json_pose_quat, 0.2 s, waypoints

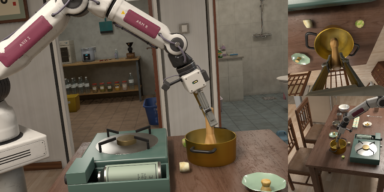R 569 -450 877, 28 -23 -93, 63 78 0, 26. Camera -267 -1087 1174, 64 74 -19, 74 -67 -9
{"arm": {"position": [0.569, -0.450, 0.877], "rotation": [0.174, 0.328, 0.926, -0.063], "gripper": 0.026}}

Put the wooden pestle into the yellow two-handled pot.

{"arm": {"position": [0.569, -0.450, 0.875], "gripper": 0.000}}
